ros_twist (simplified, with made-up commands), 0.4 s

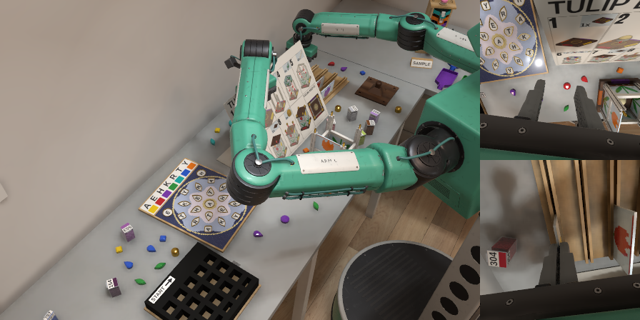R 787 -30 68, 0 0 -100, -96 -27 0, 2. L 503 396 262, -1 1 -100, 7 -100 -1, 40. Base. Camera -318 1025 1176, 56 -39 -73, -58 -82 -1

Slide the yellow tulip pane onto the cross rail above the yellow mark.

right_twist: {linear: {x: 0.001, y: -0.002, z: 0.032}, angular: {x: 0.00, y: 0.00, z: 0.01}}
right_gripper: {position: 0.000}
left_twist: {linear: {x: 0.000, y: 0.000, z: 0.000}, angular: {x: 0.00, y: 0.00, z: 0.00}}
left_gripper: {position: 0.040}
cmd_vel: {linear: {x: 0.000, y: 0.000}, angular: {z: 0.000}}
